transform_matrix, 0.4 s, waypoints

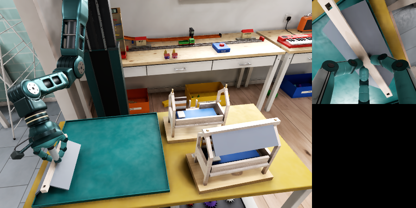R 599 -69 81, 0 0 -100, -86 -51 0, 12, tips 0 -11 149, 19 11 153, -9 5 149. Base. Camera 1043 250 619, -79 5 -61, 9 99 -4
matrix: 0.510 -0.860 0.001 0.599 -0.860 -0.510 -0.003 -0.069 0.003 0.001 -1.000 0.081; gripper: 0.012; thumb: 0.000 -0.011 0.149; index: 0.019 0.011 0.153; middle: -0.009 0.005 0.149
base: 0.000 0.000 0.000

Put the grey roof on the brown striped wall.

matrix: 0.640 -0.769 0.005 0.584 -0.769 -0.640 -0.004 -0.016 0.006 -0.001 -1.000 0.148; gripper: 0.000; thumb: 0.000 -0.009 0.148; index: 0.004 0.003 0.146; middle: -0.005 0.003 0.146
